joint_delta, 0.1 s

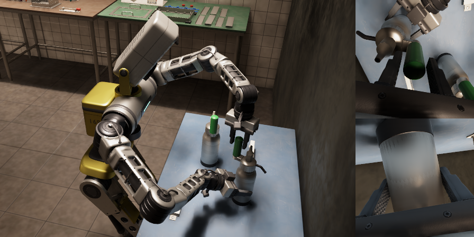R joints 75 41 -108 109 -7 -38 93, 527 -51 79, 76 49 -43, -54 84 0, 78. L joints 118 1 -108 65 123 -87 127, 480 -32 273, 0 0 -100, -93 37 0, 41. Torso joints 355. Base. Camera 477 -1030 1050, -19 80 -57, 97 25 3

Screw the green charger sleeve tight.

R500499500499500499500490 L501500498500501501526460 B500500500
